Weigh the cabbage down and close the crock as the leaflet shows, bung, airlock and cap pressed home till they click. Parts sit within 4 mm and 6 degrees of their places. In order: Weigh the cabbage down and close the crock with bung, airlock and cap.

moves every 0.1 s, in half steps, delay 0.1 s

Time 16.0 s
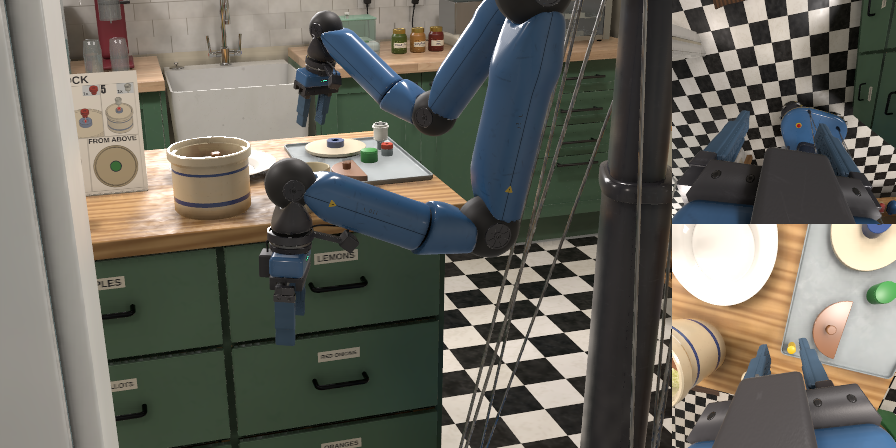C520 R491621755483597518586506551042e554604702 L480651551496600499510501599094e558617566

R581540547496530496500
R571554540494530494500
R548562529491524491500
R527562516487516489500
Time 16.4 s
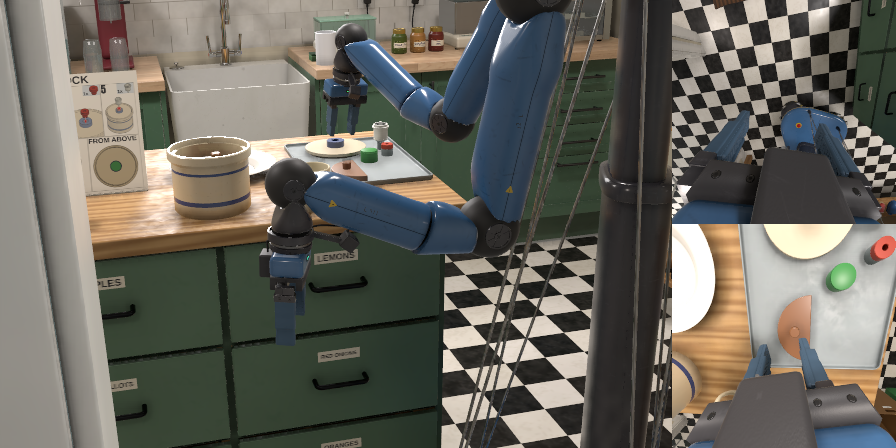C520 R504634763491599515594503533042e562607703 L480651551496600499510501599094e558617566

R512548507489510489500
R504532502494504492500
R500514500496500496500
R500502500
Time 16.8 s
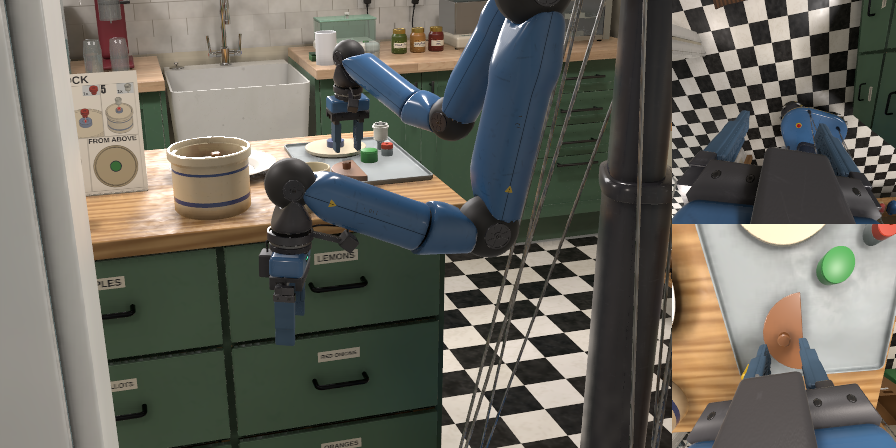C520 R505640764497599510595500530042e561607705 L480651551496600499510501599094e558617566

hold
hold
hold
hold
R498500500
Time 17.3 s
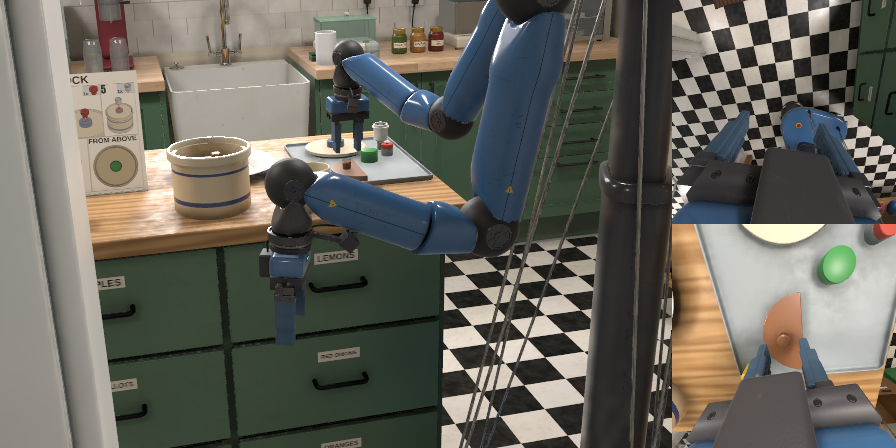C520 R505640764497599510595500530042e561606705 L480651551496600499510501599094e558617566

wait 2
R500500500
hold
R500502500
R500516500
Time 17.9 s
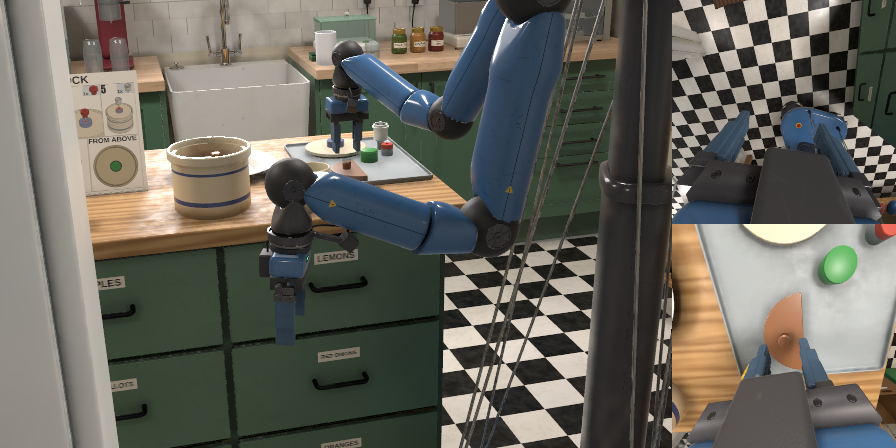C520 R505640764496599510595500530042e561606705 L480651551496600499510501599094e558617566

R500530500
R500536500
R500534500
R502528500
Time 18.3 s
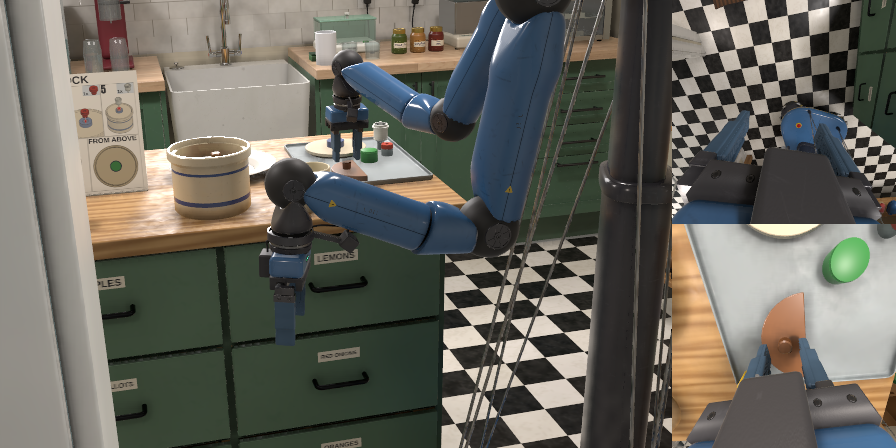C520 R504648764497599510595500530042e562607704 L480651551496600499510501599094e558617566

R502518500502500500460
R500510500500500500460
R500504500500500500460
hold
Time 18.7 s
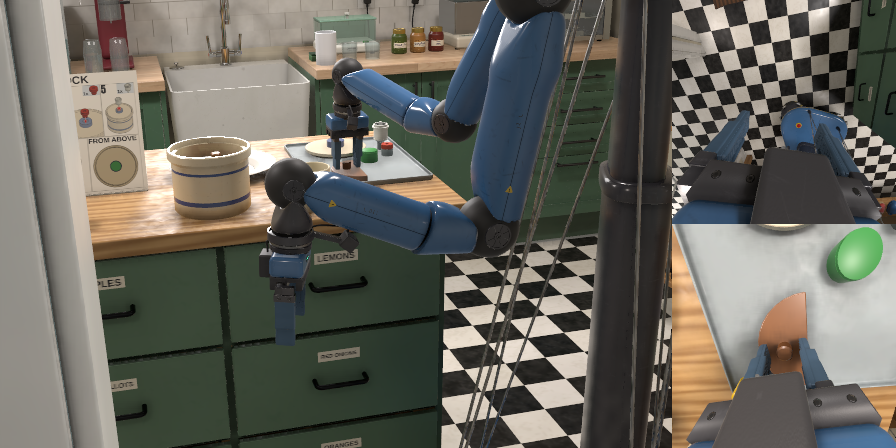C520 R505650764497599510595500530036e562608703 L480651551496600499510501599094e558617566

hold
R500498500500500500472
hold
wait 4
R500488500
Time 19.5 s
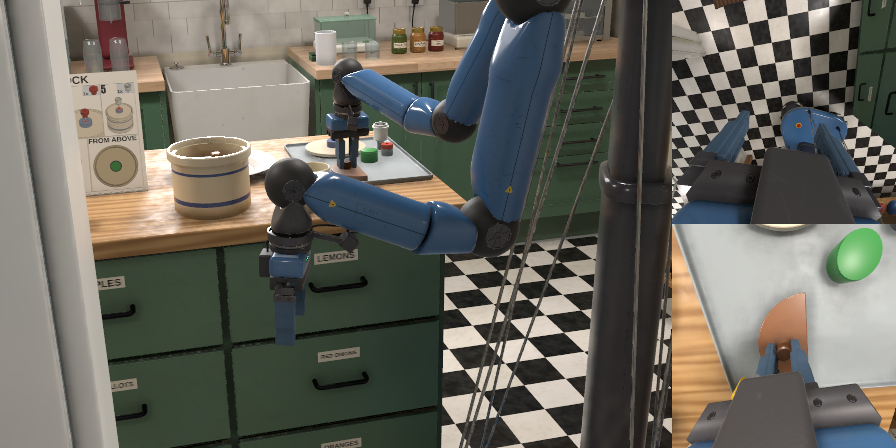C520 R505650764497599510595500530021e562608703 L480651551496600499510501599094e558617566

R500472498502500502500
R500450498506500506500
R502430496509500509500
R497410490515496513500
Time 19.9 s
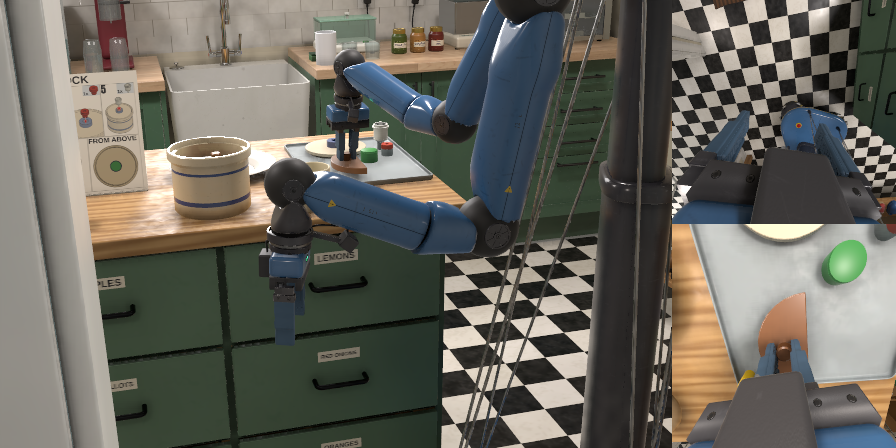C520 R504638764491598515595504531021e563608702 L480651551496600499510501599094e558617566

R487402485517490515500
R468412470515480513500
R449426457511472509500
R433448448508470503500
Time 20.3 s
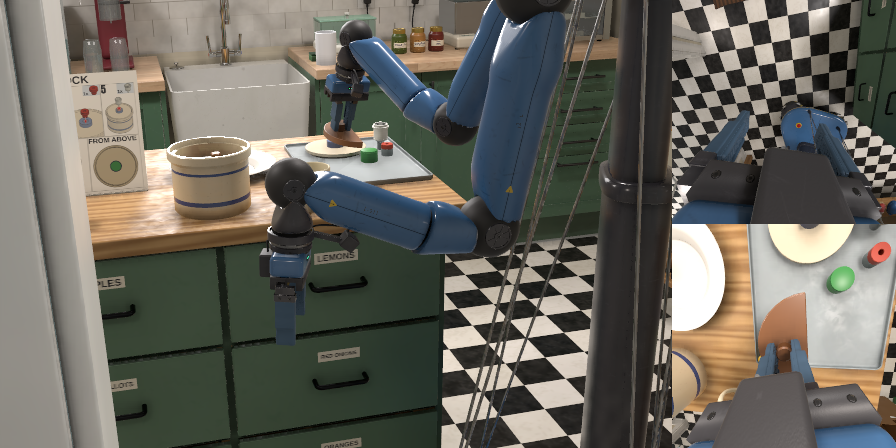C520 R496620756479595523588508547021e561608700 L480651551496600499510501599094e558617566

R424464443506468502500
R420472439504468502500
R420470437502468502500
R422470437502468502500
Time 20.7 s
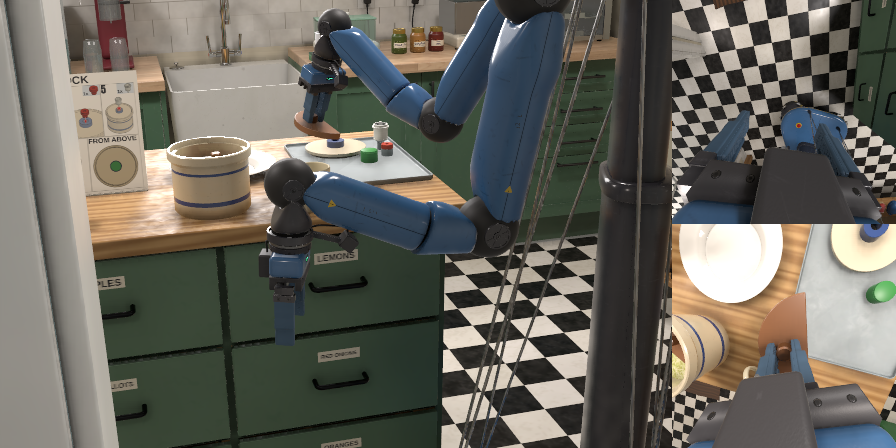C520 R479614742474594520574507567021e552605698 L480651551496600499510501599094e558617566

R422472437502468500500
R420474437502468498500
R418478437502468496500
R418482437500468492500
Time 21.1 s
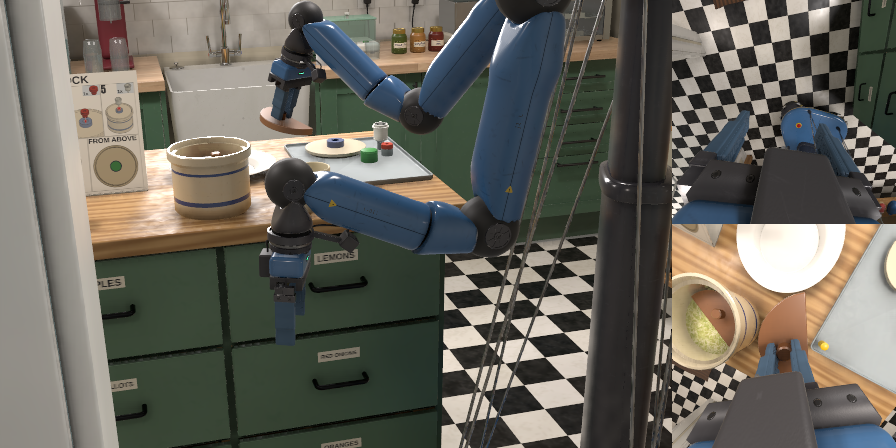C520 R463610730472595515558504581021e541599695 L480651551496600499510501599094e558617566

R418486439497470490500
R420488441497470486500
R422490443497470484500
R424490445495472482500
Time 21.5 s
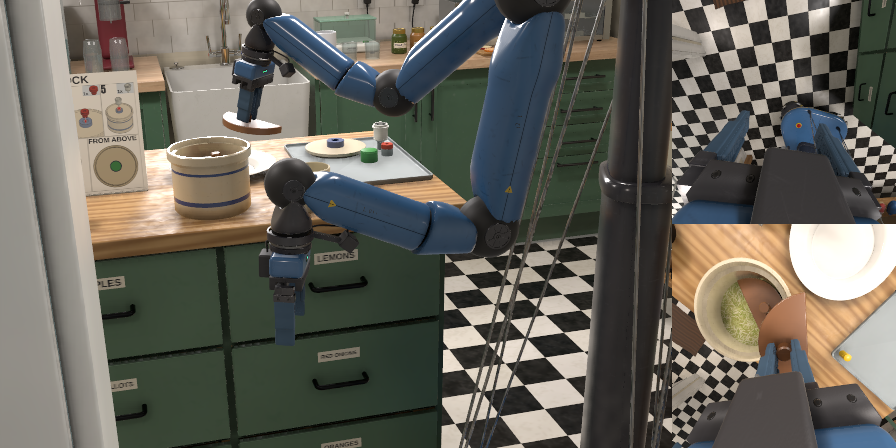C520 R445608716480598507538501593021e526586693 L480651551496600499510501599094e558617566

R427490446495474480500
R429494448497474486500
R437498452500478494500
R460506468500486500500
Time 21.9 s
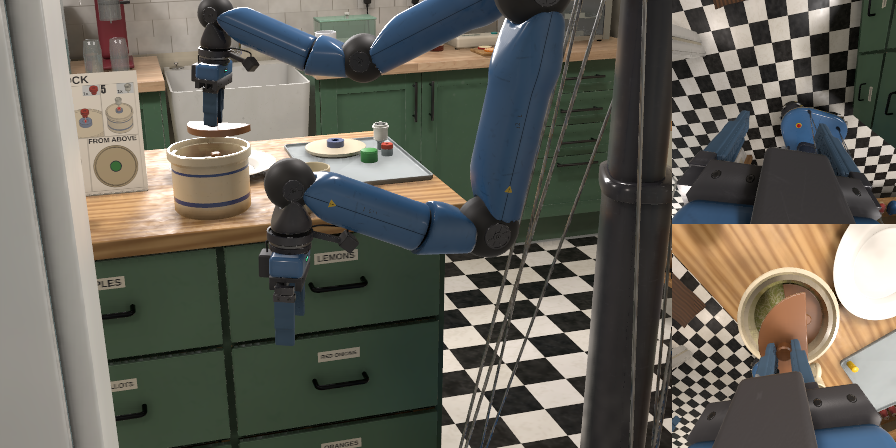C520 R428608704490600502518500598021e512567689 L480652551496600499510501599094e558617566

R481512483
R496514496500498502500
R500508502
R502504502
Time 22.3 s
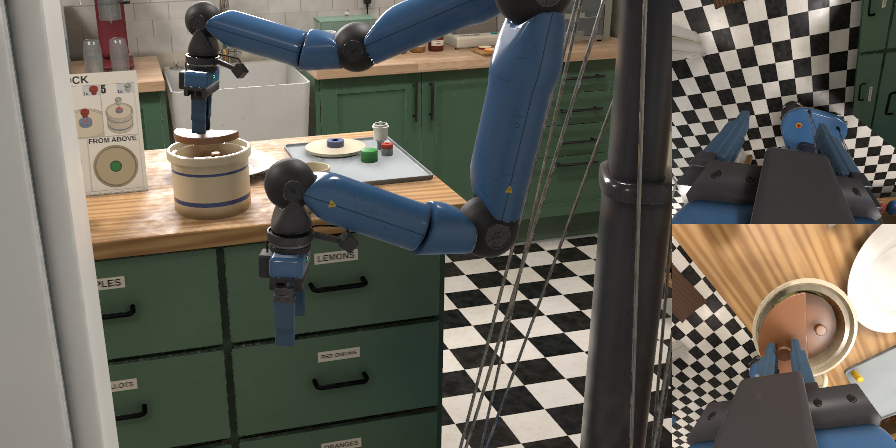C520 R427611703489599502516500599021e511565688 L480651551496600499510501599094e558617566

hold
hold
hold
hold
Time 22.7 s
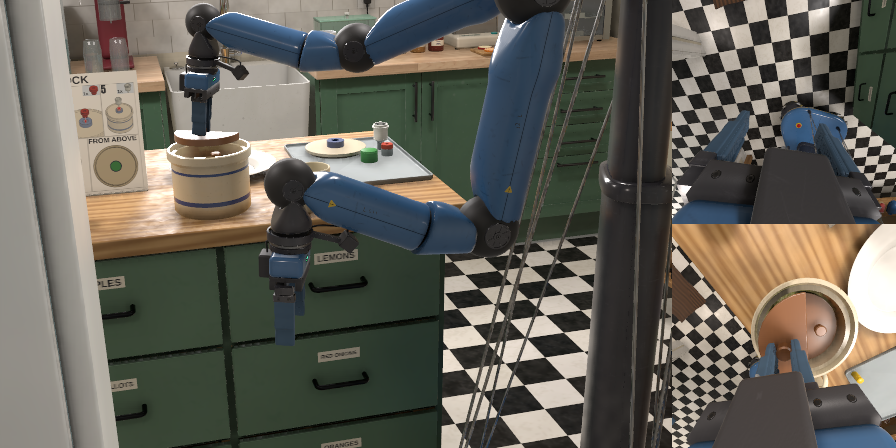C520 R427611702489599502516500599021e511566688 L480651551496600499510501599094e558617566

hold
R502496500
R504496500
hold
hold
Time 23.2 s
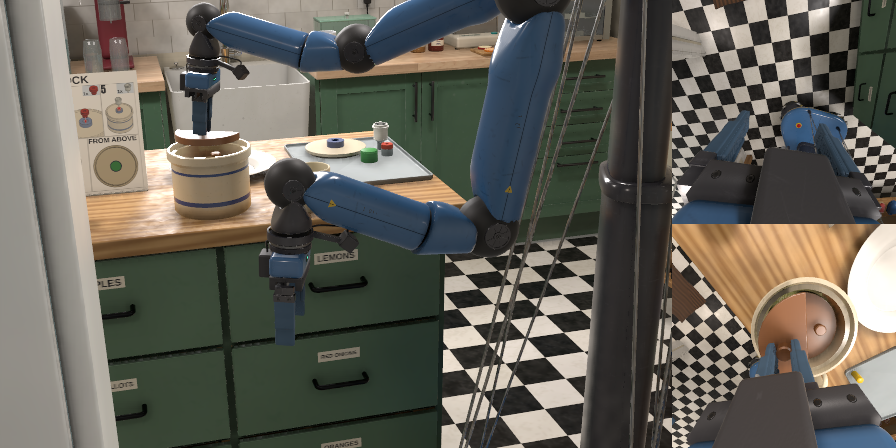C520 R427611703489599502516500599021e511566688 L480651551496600499510501599094e558617566

hold
R500514500
R498536498
R498552498
R500556500
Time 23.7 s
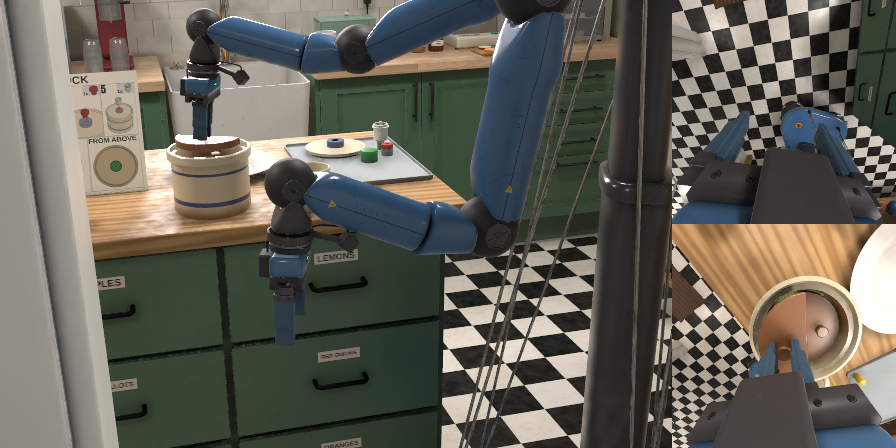C520 R427618702490599502516500599021e511567688 L480651551496600499510501599094e558617566

R502554500
R502548500
R502532500
R502520500500500500513
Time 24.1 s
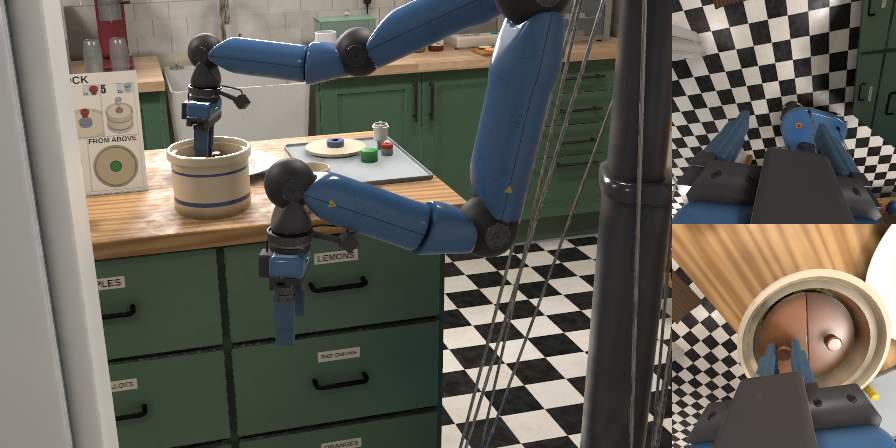C520 R427629702490599502516500599021e512568688 L480651551496600499510501599094e558617566

R500508498
R500502498
hold
hold
